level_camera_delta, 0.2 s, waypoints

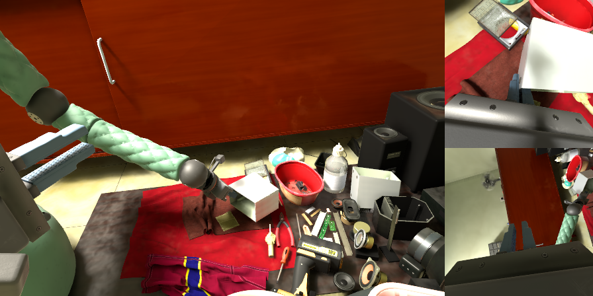R -181 145 275, 46 0 89, 0 100 0, 14. L -32 670 769, 53 76 37, 56 1 -83, 3. Camera 749, -5 52 85, 99 10 0

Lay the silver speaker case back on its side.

R500500500 L503506508499511500498
